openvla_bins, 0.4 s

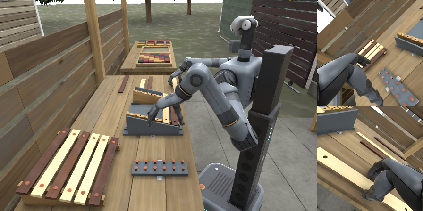R 143 -177 1799, 1 92 39, -100 1 0, 46, tips 17 16 124, 26 78 124, 6 78 125, -15 78 121. L 32 61 821, 2 88 47, 98 8 -18, 96, tips 17 13 122, 29 -106 123, 6 -107 125, -18 -107 121. Base. Camera 702, -1 -88 -47

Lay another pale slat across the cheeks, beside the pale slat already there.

128 135 132 128 130 129 98 128 129 128 128 125 128 128 124 128 128 128 128 128 128 128 128 128 128 255 128 128 128 128 128 128 128 128 128 128 128 128 128 128 128
